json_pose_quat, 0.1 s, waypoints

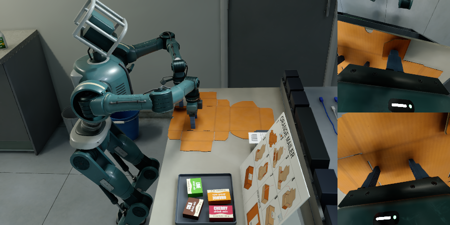R 445 5 15, 1 0 -100, 3 100 0, 80. L 371 133 34, 0 -8 -100, 3 100 -8, 0. Base. Camera 597 -1465 1001, -15 83 -53, 99 13 -9
{"right": {"position": [0.445, 0.005, 0.015], "rotation": [0.005, 0.015, 1.000, 0.000], "gripper": 0.080}, "left": {"position": [0.371, 0.133, 0.034], "rotation": [0.002, 0.015, 0.999, -0.041], "gripper": 0.000}, "base": [0.000, 0.000, 0.000]}

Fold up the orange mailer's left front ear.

{"right": {"position": [0.445, 0.005, 0.001], "rotation": [0.003, 0.015, 1.000, 0.000]}, "left": {"position": [0.384, 0.124, 0.035], "rotation": [0.003, 0.014, 0.998, -0.053]}}
